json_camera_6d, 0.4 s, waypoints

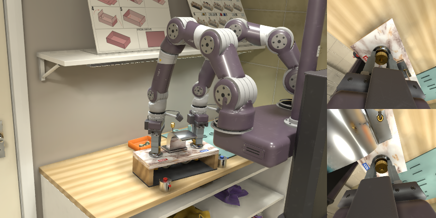R 143 131 1518, -4 96 29, -32 -29 90, 34. L -30 156 1415, -4 96 29, 17 -28 95, 35. Base. Camera 686, 4 -96 -29
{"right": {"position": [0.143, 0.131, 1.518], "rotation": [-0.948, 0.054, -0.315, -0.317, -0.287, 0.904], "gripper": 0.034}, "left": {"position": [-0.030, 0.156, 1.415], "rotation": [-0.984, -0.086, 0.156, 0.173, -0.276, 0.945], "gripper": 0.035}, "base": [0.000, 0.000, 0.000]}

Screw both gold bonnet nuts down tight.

{"right": {"position": [0.144, 0.130, 1.517], "rotation": [-0.855, -0.184, 0.484, 0.516, -0.227, 0.826], "gripper": 0.000}, "left": {"position": [-0.028, 0.155, 1.414], "rotation": [-0.506, -0.257, 0.823, 0.862, -0.117, 0.493], "gripper": 0.025}, "base": [0.000, 0.000, 0.000]}
